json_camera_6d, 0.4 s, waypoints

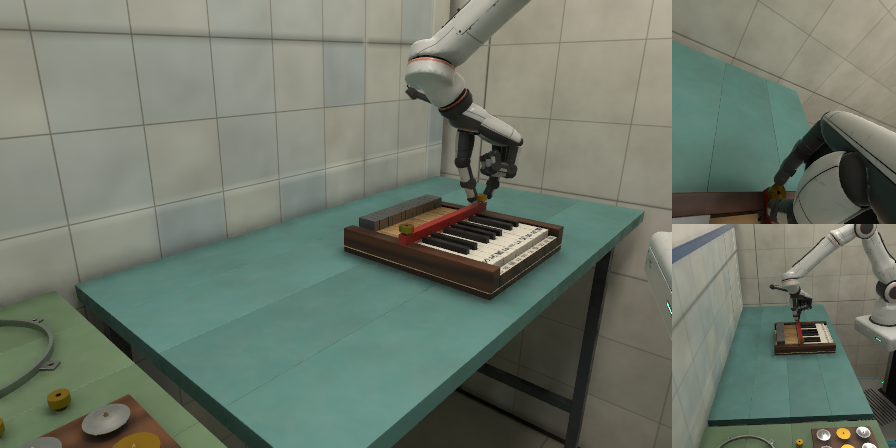R 307 -70 1008, 5 94 34, 96 -14 25, 8, tips 19 45 177, 25 84 178, 10 63 98, -14 59 89, -30 58 80. Base. Camera 350, -1 -95 -31
{"arm": {"position": [0.307, -0.070, 1.008], "rotation": [-0.278, -0.315, 0.907, 0.959, -0.139, 0.246], "gripper": 0.008, "thumb": [0.019, 0.045, 0.177], "index": [0.025, 0.084, 0.178], "middle": [0.010, 0.063, 0.098], "ring": [-0.014, 0.059, 0.089], "little": [-0.030, 0.058, 0.080]}, "base": [0.000, 0.000, 0.000]}

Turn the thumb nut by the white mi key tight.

{"arm": {"position": [0.307, -0.070, 1.007], "rotation": [-0.278, -0.315, 0.907, 0.959, -0.138, 0.246], "gripper": 0.014, "thumb": [0.023, 0.040, 0.177], "index": [0.022, 0.090, 0.179], "middle": [0.009, 0.063, 0.098], "ring": [-0.014, 0.059, 0.089], "little": [-0.030, 0.058, 0.080]}, "base": [0.000, 0.000, 0.001]}
